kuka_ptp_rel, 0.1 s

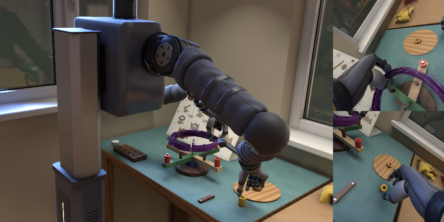R joints -16 71 -32 121 18 -29 59, 350 -281 60, -3 20 -98, 99 16 0, 23, tips 15 20 124, 15 73 125, 7 43 74, -10 40 66, -22 39 59. L joints 34 16 -55 104 25 -77 24, 479 -24 138, -5 3 -100, -80 60 6, 15, tips 15 -30 125, 23 -59 125, 6 -60 125, -10 -43 56, -22 -41 51. Torso joints 778. Base. Camera -588 -953 658, 63 73 -28, 76 -64 4

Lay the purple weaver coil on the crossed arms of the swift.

R: PTP_REL {A1 0.09, A2 -0.22, A3 -0.14, A4 -0.29, A5 -0.02, A6 0.14, A7 -0.17}
R: GRIP(23.4)
L: PTP_REL {A1 -0.05, A2 -0.02, A3 -0.18, A4 -0.24, A5 -0.24, A6 0.04, A7 -0.06}
L: GRIP(0.3)
